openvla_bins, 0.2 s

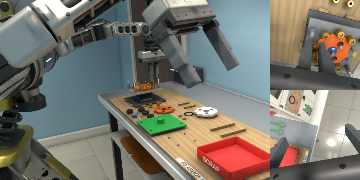R 115 -31 410, 47 87 -15, -68 25 -69, 110. L 81 -49 1169, 8 96 27, -93 17 -33, 13. Base. Camera 378, -8 -96 -27

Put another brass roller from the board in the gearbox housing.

128 128 128 128 128 128 255 128 132 129 128 128 128 0 128 128 128
